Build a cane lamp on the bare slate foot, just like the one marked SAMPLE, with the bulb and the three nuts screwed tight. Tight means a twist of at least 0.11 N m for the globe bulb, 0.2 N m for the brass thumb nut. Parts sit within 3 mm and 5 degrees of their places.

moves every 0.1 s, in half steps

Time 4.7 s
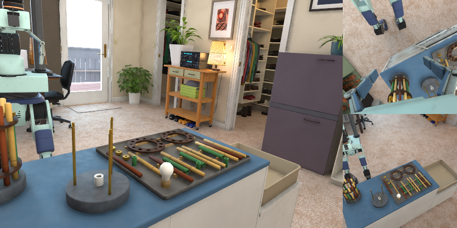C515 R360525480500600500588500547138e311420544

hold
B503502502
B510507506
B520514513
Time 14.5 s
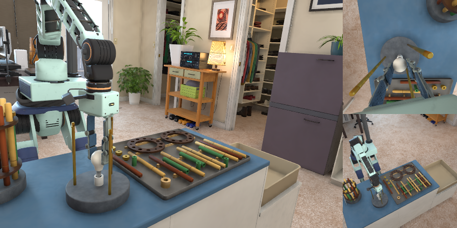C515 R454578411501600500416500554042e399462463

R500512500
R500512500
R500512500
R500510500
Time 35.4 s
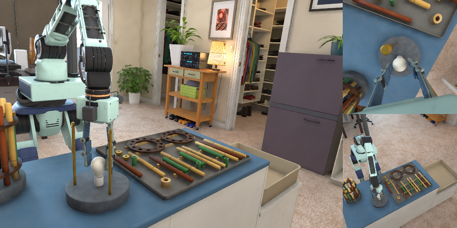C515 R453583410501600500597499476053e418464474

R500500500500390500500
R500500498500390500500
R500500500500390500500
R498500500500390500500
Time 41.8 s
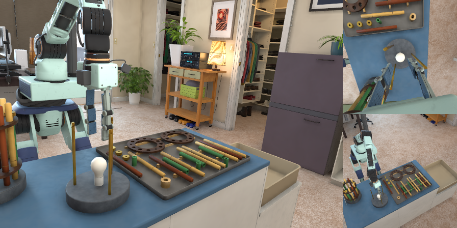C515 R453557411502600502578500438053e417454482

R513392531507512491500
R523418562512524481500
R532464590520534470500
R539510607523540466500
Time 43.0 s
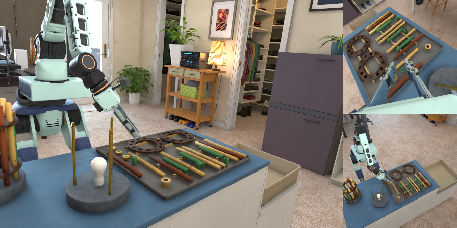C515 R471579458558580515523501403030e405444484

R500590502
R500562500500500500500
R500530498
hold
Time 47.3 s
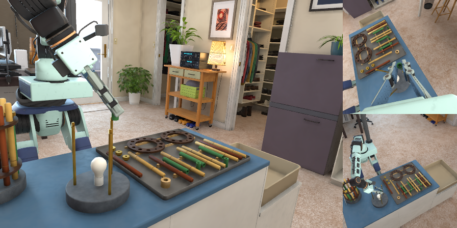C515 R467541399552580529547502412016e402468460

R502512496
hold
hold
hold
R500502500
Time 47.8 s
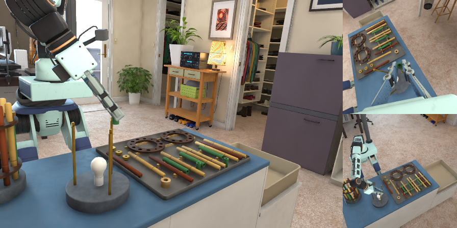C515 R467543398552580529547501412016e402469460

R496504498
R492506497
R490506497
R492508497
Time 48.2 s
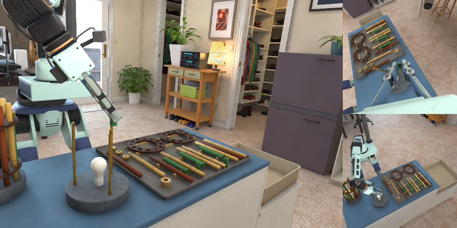C515 R465544398552580529547501412016e401469459

R492506497
R494506497
R496508498
R498512500
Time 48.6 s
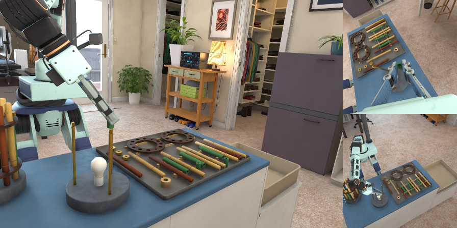C515 R464546397552580529547501412016e401470459

R500512500
R500512500
R500510500
R500508500
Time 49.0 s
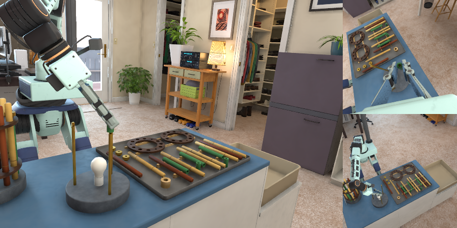C515 R464548397552580529547501412016e401471458

hold
hold
hold
R500504500
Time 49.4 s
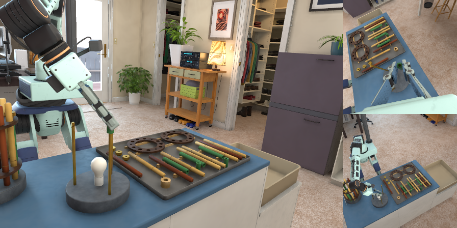C515 R464549397552580529547501412016e401471458

R500522500
R500544500
R500570500
R500586500
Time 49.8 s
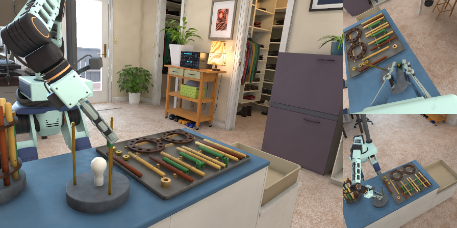C515 R464560397552580529547501412016e401475457

R502592500500500498500
R502594500
R502592500502500500500
R500588500
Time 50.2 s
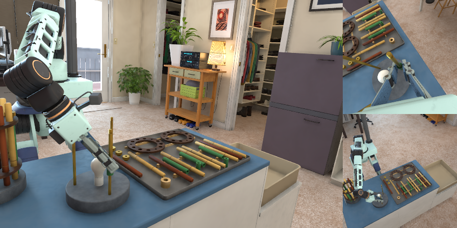C515 R464581397553580530547502412016e402486453

R500580500
R500562500500498500500
R500538500
R500522500
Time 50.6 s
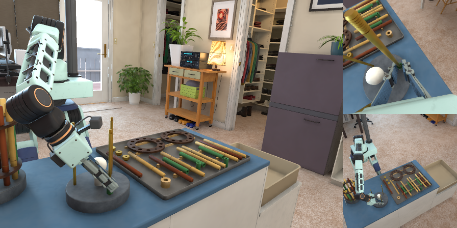C515 R464593397552579531548503412016e402497450

hold
R500502500
hold
hold
R500500500500500500510
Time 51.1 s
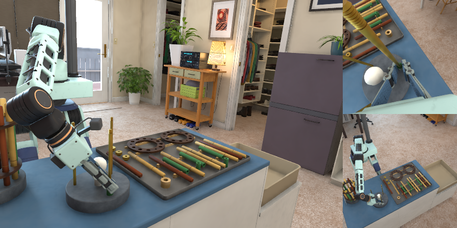C515 R464593397552580531548502412016e402497450

R500500500500500500508
hold
hold
hold
hold
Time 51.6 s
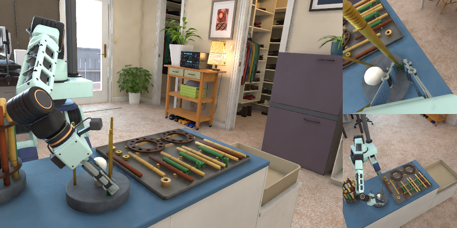C515 R464593397552579531548502412024e402497450

R500482500
R500458500
R500424502
R500400502
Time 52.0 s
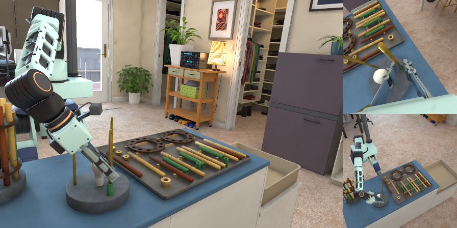C515 R464581397552580530548502412024e402490452

R500384500
R502380502500500500506
R517386517
R539402531502502502500
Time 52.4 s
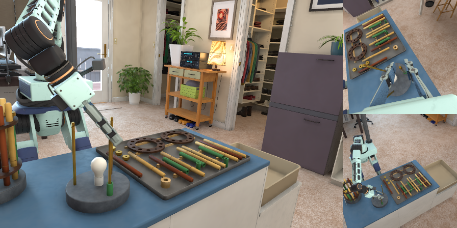C515 R467556400553580530547502412030e401475457

R568446548502506502500
R588492565500508500500
R596516572500508500500
R598522572500508500500e550482544
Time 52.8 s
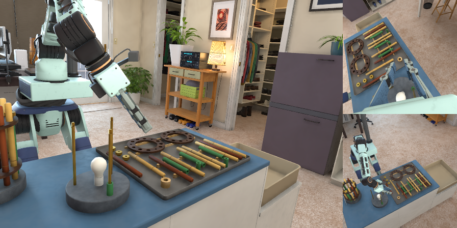C515 R486554414553580527542503409030e409465466

R596526568500508500500e550492542
R594526570498508500500
R596524570498508498500
R598524572500508500500
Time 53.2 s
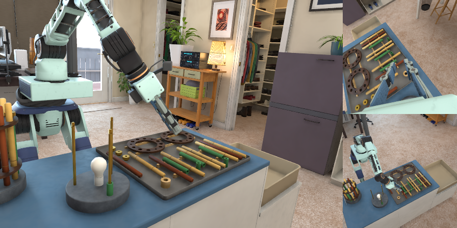C515 R507560430555580523537502407030e419464475

R594526570500508500500
R594526570498508500500
R594524570498508500500
R598524570500508498500
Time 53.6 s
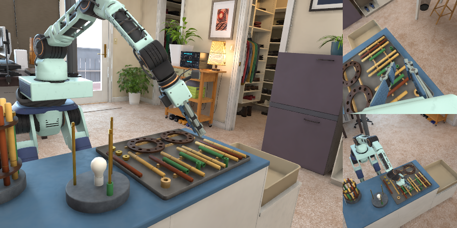C515 R528566445555581520531502405030e430468484

R596524568500508498500
R594526570498508500500
R594530570498508500500
R590536567498508498500
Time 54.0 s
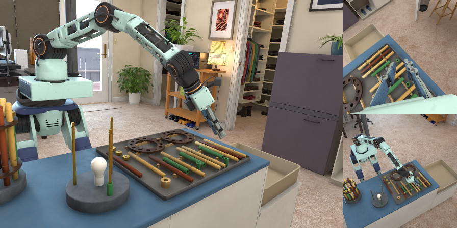C515 R549572461556581516526502403030e441478493

R573560554500506498500
R551578538500506498500
R525572516
R508552505
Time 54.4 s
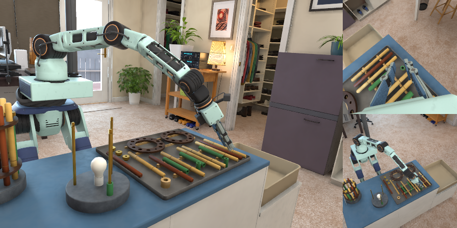C515 R558586468557581514522501403030e447493498

R500526498
R500508496500500500500
hold
hold
hold
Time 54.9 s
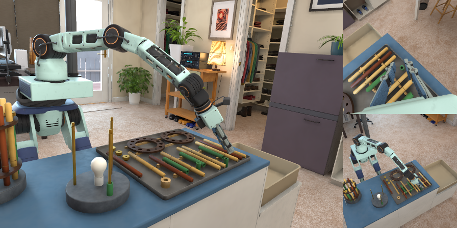C515 R558589468557581514522501403030e448496497

R498512498
R498524498
R500534498
R500536500
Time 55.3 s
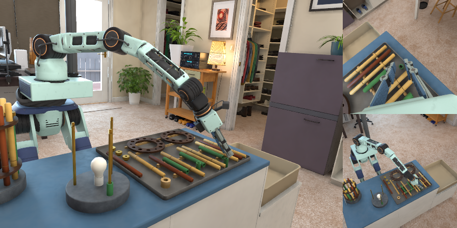C515 R558592468557581514522501403030e448499496

R500534500
R500528500
R500516500
R500506500
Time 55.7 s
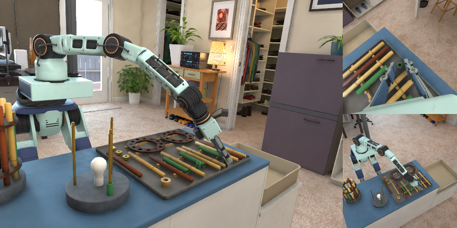C515 R558599468557581514522501403030e448504496

hold
R500502500
R500502502500500500470
hold
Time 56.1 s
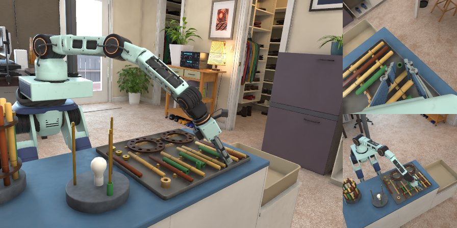C515 R558599468557581514522501403027e448504496

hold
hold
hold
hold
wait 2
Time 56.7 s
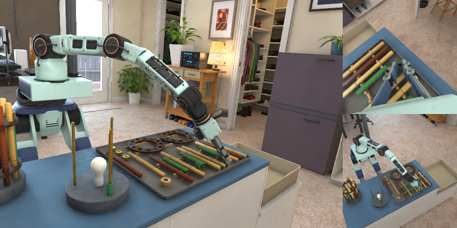C515 R558599468557581514522501403017e448504496

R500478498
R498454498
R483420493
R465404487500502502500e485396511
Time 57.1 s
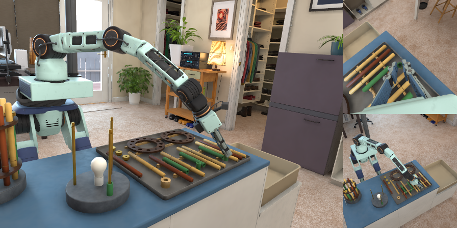C515 R556590467558581514522501402017e447494496

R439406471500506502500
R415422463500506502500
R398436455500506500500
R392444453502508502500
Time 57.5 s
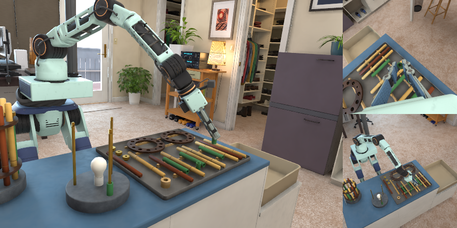C515 R539572460559580511517500402017e437469495

R392450453502508502500
R392450453500508502500
R389450451500508502500
R391450451502508502500
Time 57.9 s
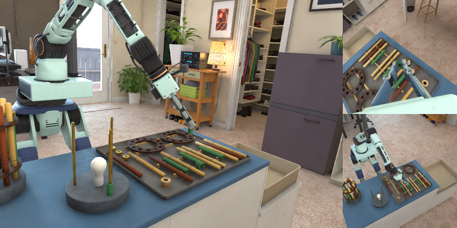C515 R519562451559580507511501401017e422451492

R392450453502508502500
R392450453500508502500
R392450453500506502500
R391450451500506502500
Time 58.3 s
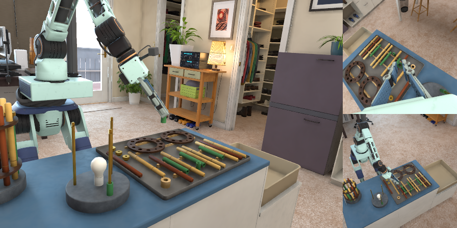C515 R492549439559581504505501400017e408440493

R391450451500508502500
R392450453500508502500
R394458453502508500500
R402470456502508500500
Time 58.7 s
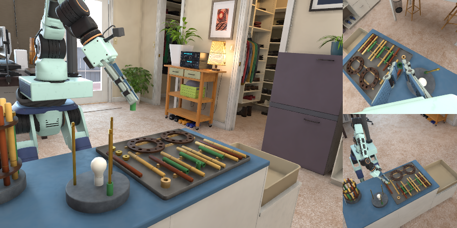C515 R469538429559581500498501400017e395432495

R437504471
R473530486
R494528495
hold
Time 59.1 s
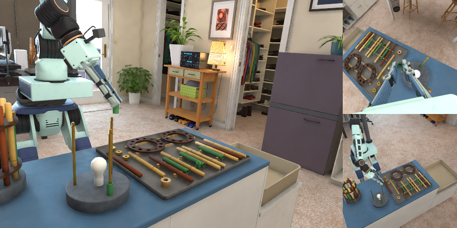C515 R460541425559581499497502400017e393433492

hold
hold
hold
R498502500
R494504503
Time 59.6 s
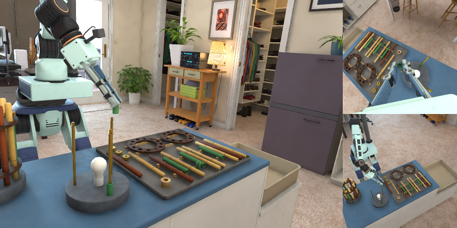C515 R460541425559581499497501400017e393433492

R492506503
R492506503
R492506503
R490506503
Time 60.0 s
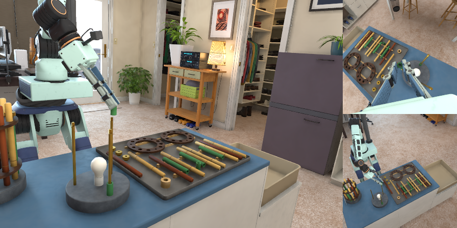C515 R458543426559581499497501400017e392433492

R492506503
R496510500
R498512500
R500512500
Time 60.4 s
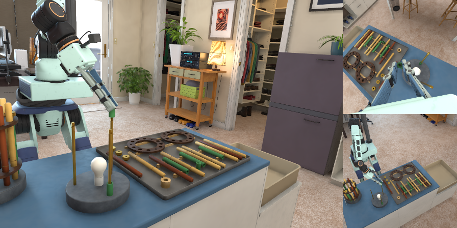C515 R457544426559581499497502400017e392433491

R500510500
R500510500
R500508500
hold
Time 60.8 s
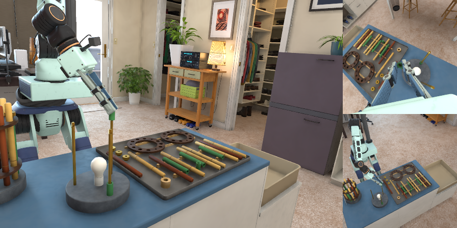C515 R457547426559581499497501400017e393434491

hold
hold
R500508500
R500526500
R500550498
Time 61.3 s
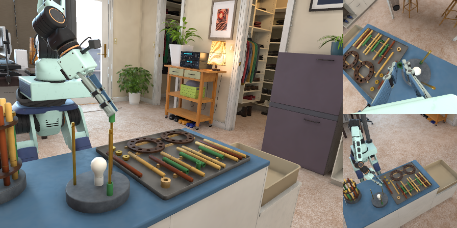C515 R457549426559581499497502400017e393435489

R500572498
R500586500
R500592500500500502500
R500592500
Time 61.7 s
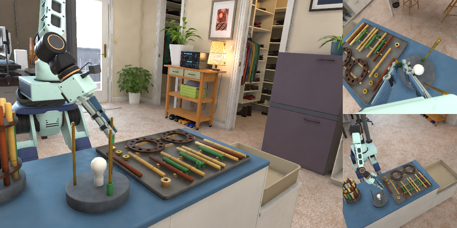C515 R457567426558581500497502400017e397443479

R500592500
R498586500
R500574500
R500556498
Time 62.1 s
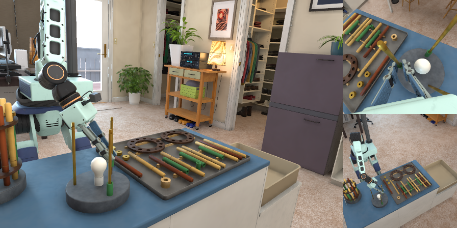C515 R457586426558581500497502400017e399454469

R500534500
R498518500
R500506500
hold
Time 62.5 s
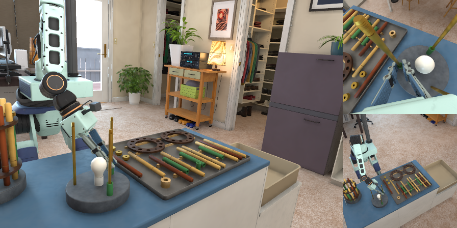C515 R457591426558581500497502400017e399457466

hold
R500500500500500502510
R500500500500500502507
R500500500500500500500
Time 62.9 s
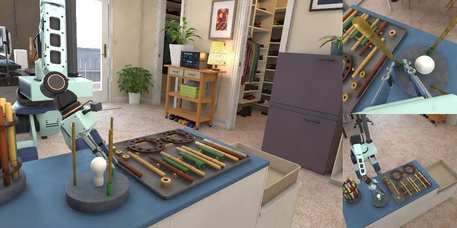C515 R457591426557582500497502400024e400457467

hold
hold
hold
R500480500
